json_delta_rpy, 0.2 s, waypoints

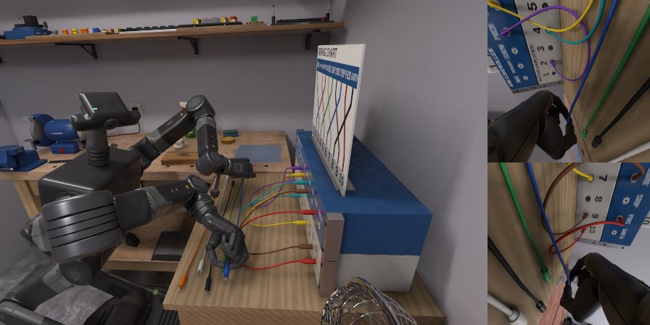R 518 -259 40, 3 -81 -59, 100 4 -1, 1, tips 18 35 106, 18 57 108, 6 45 62, -10 43 56, -22 42 51. L 516 223 40, -3 81 -59, -100 -2 2, 1, tips 18 -35 107, 18 -57 109, 7 -46 62, -10 -43 55, -22 -42 50. Base. Camera 612 -694 513, -9 91 -41, 100 8 -4

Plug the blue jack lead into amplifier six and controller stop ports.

{"right": {"position": {"x": -14.7, "y": 2.3, "z": 24.2}, "rotation": {"roll": -0.4, "pitch": 2.7, "yaw": 7.0}, "grip": 0.00, "thumb": {"thumb_x": 0.1, "thumb_y": 6.1, "thumb_z": -3.1}, "index": {"index_x": 1.8, "index_y": -8.4, "index_z": -4.5}, "middle": {"middle_x": 0.0, "middle_y": 0.4, "middle_z": -0.5}, "ring": {"ring_x": -0.1, "ring_y": 0.0, "ring_z": 0.1}, "little": {"little_x": 0.2, "little_y": -0.1, "little_z": -0.5}}, "left": {"position": {"x": -14.1, "y": -3.1, "z": 24.3}, "rotation": {"roll": 0.5, "pitch": 2.6, "yaw": -8.6}, "grip": 0.00, "thumb": {"thumb_x": 0.3, "thumb_y": -8.7, "thumb_z": -4.6}, "index": {"index_x": 2.0, "index_y": 8.9, "index_z": -5.1}, "middle": {"middle_x": 0.0, "middle_y": -0.1, "middle_z": -0.2}, "ring": {"ring_x": -0.6, "ring_y": -0.5, "ring_z": -0.7}, "little": {"little_x": 0.4, "little_y": 0.0, "little_z": 0.0}}, "base": {"forward": 0.1, "left": 0.0, "turn_left": 0.0}}
